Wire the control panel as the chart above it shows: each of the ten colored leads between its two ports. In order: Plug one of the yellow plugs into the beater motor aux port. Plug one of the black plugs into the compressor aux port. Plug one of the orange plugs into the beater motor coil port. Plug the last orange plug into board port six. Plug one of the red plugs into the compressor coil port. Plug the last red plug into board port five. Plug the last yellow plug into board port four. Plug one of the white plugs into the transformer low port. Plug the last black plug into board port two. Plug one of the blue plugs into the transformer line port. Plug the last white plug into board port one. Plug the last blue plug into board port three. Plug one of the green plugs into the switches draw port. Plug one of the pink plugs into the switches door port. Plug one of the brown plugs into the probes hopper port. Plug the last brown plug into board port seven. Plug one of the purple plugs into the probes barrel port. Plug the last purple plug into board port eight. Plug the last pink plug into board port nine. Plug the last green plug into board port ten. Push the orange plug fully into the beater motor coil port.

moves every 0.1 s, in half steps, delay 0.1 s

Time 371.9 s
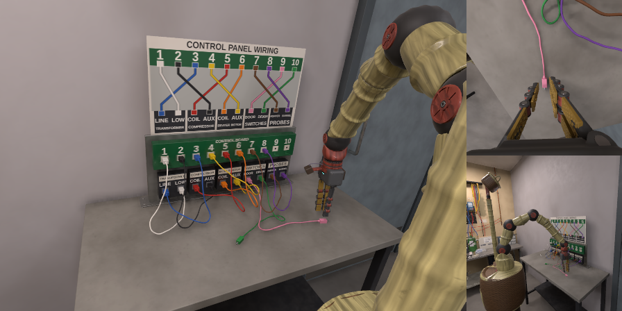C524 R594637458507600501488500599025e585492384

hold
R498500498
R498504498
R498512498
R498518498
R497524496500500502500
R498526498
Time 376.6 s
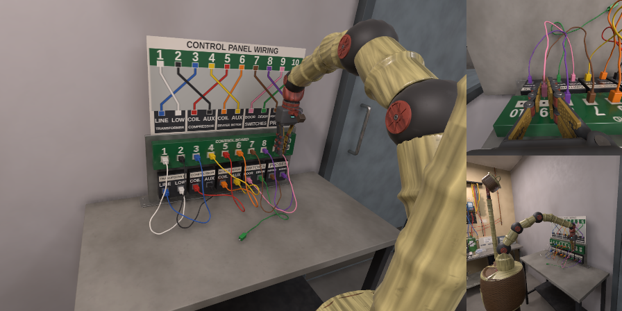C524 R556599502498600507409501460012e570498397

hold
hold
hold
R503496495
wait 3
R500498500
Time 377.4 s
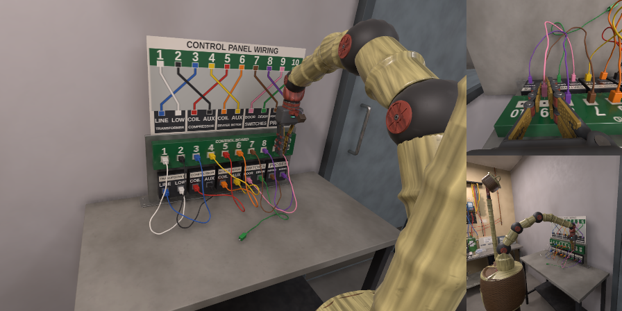C524 R556599502498600507408501460012e570498397

R500498502
R501498504498498502500
R501496504
R501496504500498502500
R500496502
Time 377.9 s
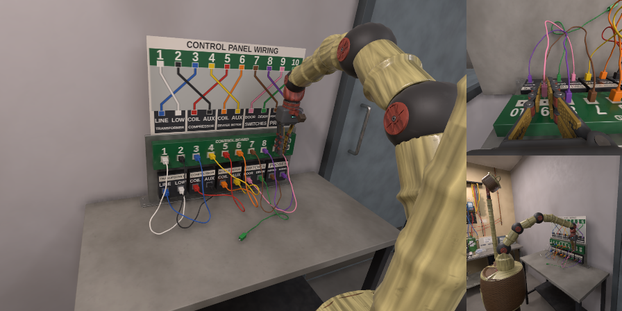C524 R556599504497600506409500459012e570499398

hold
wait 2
R500496500500498500500
hold
R500496502
R498496502
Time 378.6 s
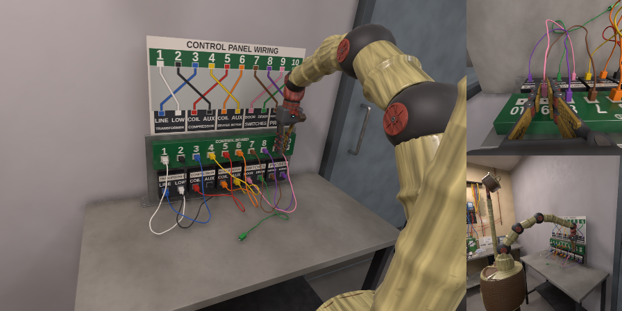C524 R556599504497600506409500458012e570500399

R496496503
R497496505
R497496507
R496496509
R496498511
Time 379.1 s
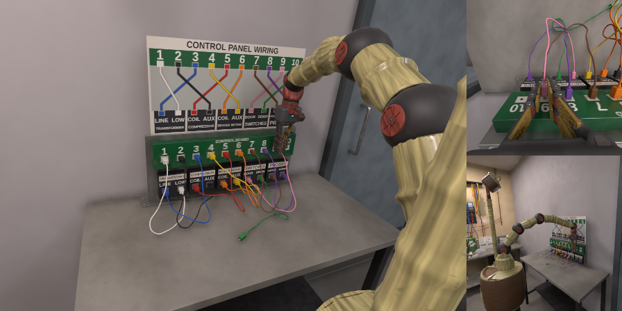C524 R555599506497600506409499457012e570502401

R496496513502500502500
R494496513
R493494518504500501500
R491494520506500501500
R491492520
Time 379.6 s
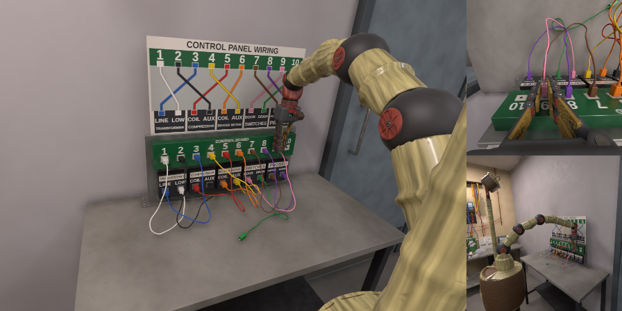C524 R554599507496600505410499457012e569505403

R500498498500500500500
hold
hold
hold
hold
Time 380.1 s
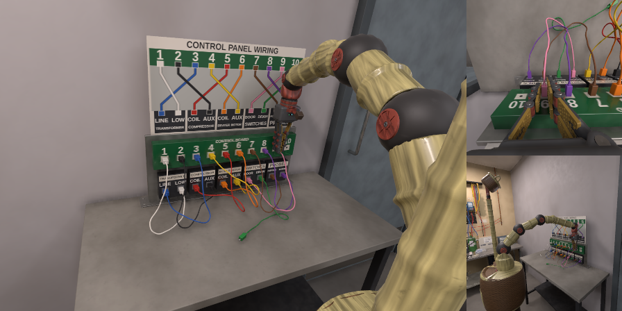C524 R554599508497600504410499457012e569505403

hold
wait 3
R501496496
hold
R501496496500500500500
hold
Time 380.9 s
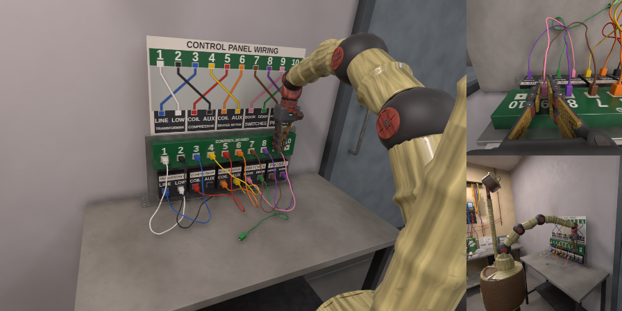C524 R554599508497600505410499457012e569504402

R499496496500500500510
R499496496500500500509
hold
hold
hold
R502496498
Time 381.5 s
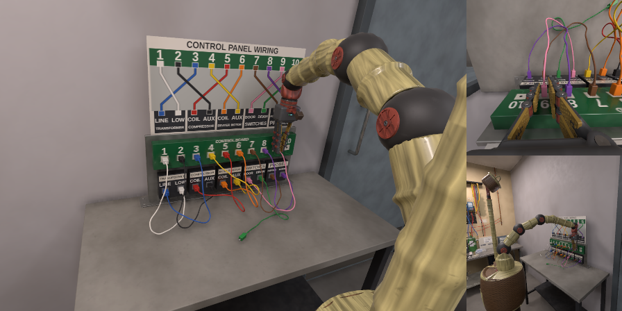C524 R554599507497600504410499457022e569504402

R503494495
R506486489
R505476473502494500500
R503466449502484500500
R496464423500470500503
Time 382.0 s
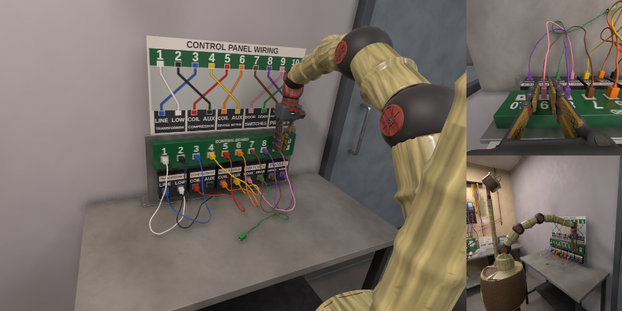C524 R555595503497600505412499453022e570498397

R485474407500454500500
R475488399500446500500
R467500398500442500500
R464506401498442498500
R464510401498442498500
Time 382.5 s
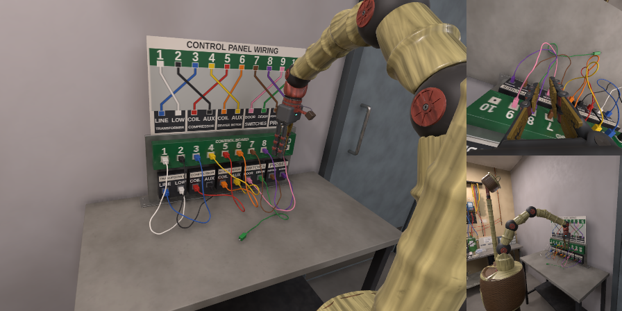C524 R550593480494600505438500421025e570484382

R462512401498442500500
R464514401498442500500
R462514401500442500500
R462514401500442500500
R462514403498444500500
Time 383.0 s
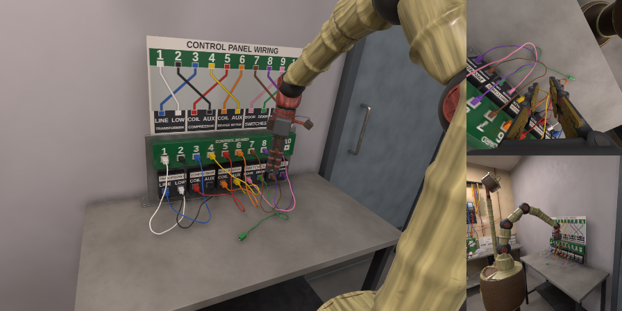C524 R539597452494600502491501400025e566474364

R462520405498444500500
R461530409498442500500
R460542416498442500500
R462558428498442500500
R464576448498442500500
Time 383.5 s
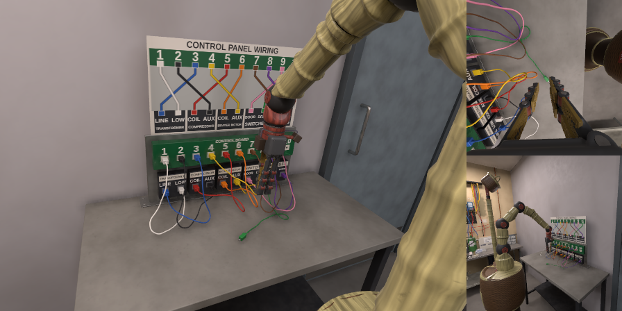C524 R529606432494600498537501407025e564472356

R468588471498444502500
R474594492498444502500
R483590507500448502500
R488576514500462502500
R495558515500476502500
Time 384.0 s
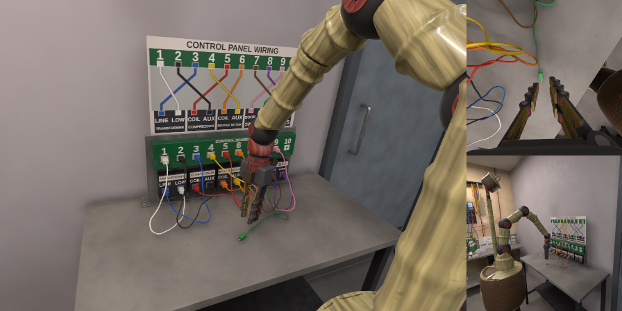C524 R522629428496600494577499436025e556481365

R496538513502488502500
R499522508
R500508502
R502502502
hold
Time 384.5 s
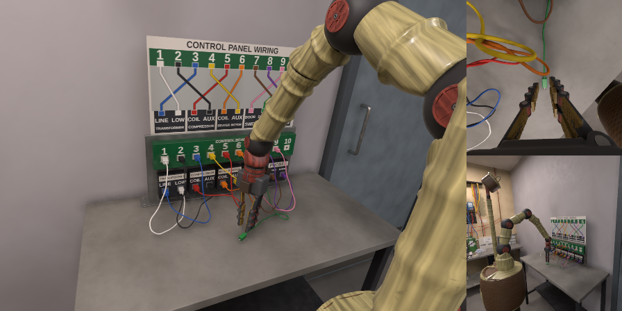C524 R521637430496600494581500442025e553488372

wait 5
R504496499
hold
hold
R502496500
hold
R502498500
R502502498
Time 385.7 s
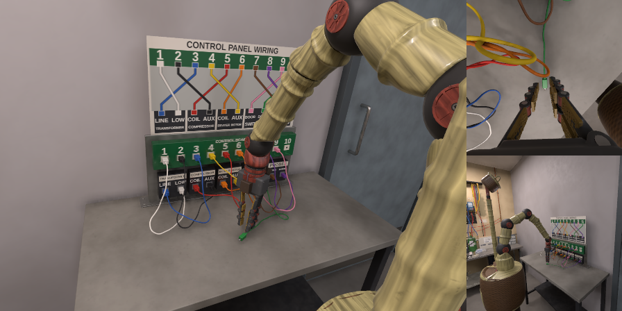C524 R521637431496600495581500442025e553488372

R502508498502500498500
R504514499505500495500
R502520500507500495500
R502526498508500497500
R504528497
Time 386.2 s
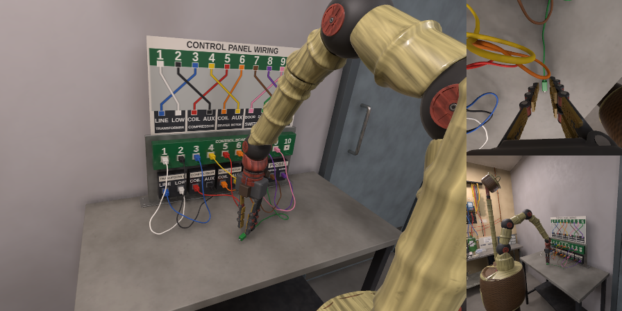C524 R521641431498600497581500442025e551490373

R504524497502500498500
R502516500
R502508500
R502504500500500502475
hold
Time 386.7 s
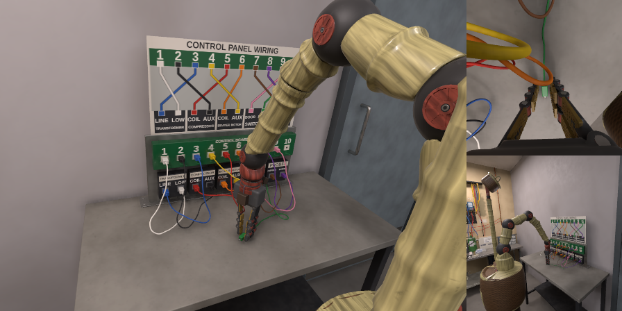C524 R521647431500600499581499442025e549493375

hold
hold
hold
hold
hold
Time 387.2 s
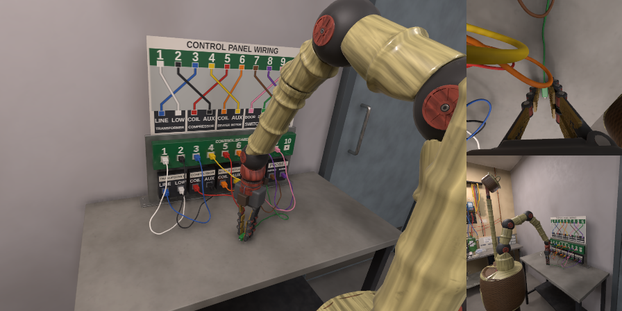C524 R521647431499600499581500442015e549493375

hold
hold
hold
R504492497
R506480497
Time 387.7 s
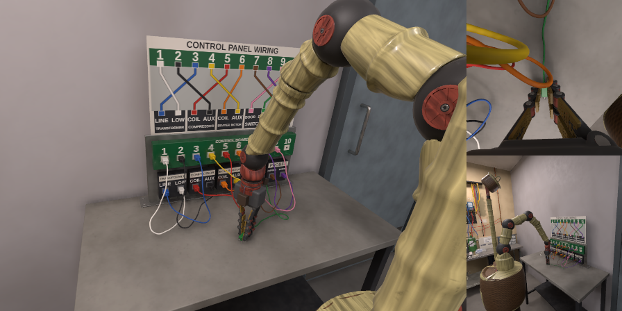C524 R521647431499600499581500442012e549493375

R518466497500504500500
R545454492500516500500
R575454486500530500500
R599460484500542500500
R609468484500550498500
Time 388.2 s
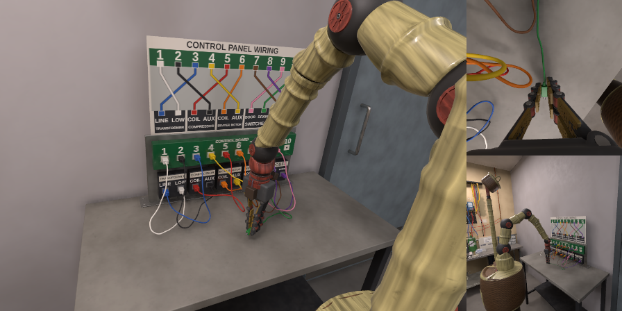C524 R532638429499600500572501431012e559485369

R612468490500554498500
R608464503500554498500
R603454520498554498500
R594446536498554498500
R584438550500554498500
